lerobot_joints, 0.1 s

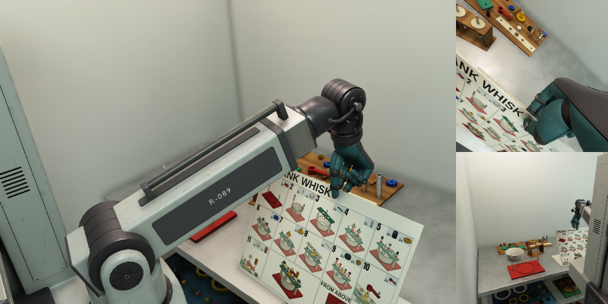R joints 8 107 35 3 -99 -18, 536 -53 1118, -47 -9 -88, 86 16 -48, 0, tips 15 41 121, 22 55 121, 6 53 123, -8 29 68, -16 31 59. Torso joints 696. Base. Camera -70 -682 1701, 42 78 -47, 84 -53 -11
{"j1.pos": 8.0, "j2.pos": 107.0, "j3.pos": 35.0, "j4.pos": 2.7, "j5.pos": -99.0, "j6.pos": -18.1, "grip.pos": 0, "thumb_x.pos": 15.2, "thumb_y.pos": 41.1, "thumb_z.pos": 120.6, "index_x.pos": 22.1, "index_y.pos": 54.7, "index_z.pos": 120.8, "middle_x.pos": 5.5, "middle_y.pos": 53.2, "middle_z.pos": 122.9, "ring_x.pos": -8.2, "ring_y.pos": 28.6, "ring_z.pos": 68.3, "little_x.pos": -16.3, "little_y.pos": 30.5, "little_z.pos": 58.6, "t1.pos": 696.3, "forward.pos": 0.0, "left.pos": 0.0, "turn_left.pos": 0.0}

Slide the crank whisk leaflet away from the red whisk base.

{"j1.pos": 10.2, "j2.pos": 106.9, "j3.pos": 43.2, "j4.pos": 2.9, "j5.pos": -99.1, "j6.pos": -20.1, "grip.pos": 0, "thumb_x.pos": 18.1, "thumb_y.pos": 61.4, "thumb_z.pos": 110.5, "index_x.pos": 21.8, "index_y.pos": 50.3, "index_z.pos": 118.9, "middle_x.pos": 4.8, "middle_y.pos": 37.0, "middle_z.pos": 113.8, "ring_x.pos": -8.2, "ring_y.pos": 28.8, "ring_z.pos": 64.8, "little_x.pos": -16.3, "little_y.pos": 31.4, "little_z.pos": 57.1, "t1.pos": 696.3, "forward.pos": 0.2, "left.pos": -0.1, "turn_left.pos": 0.0}
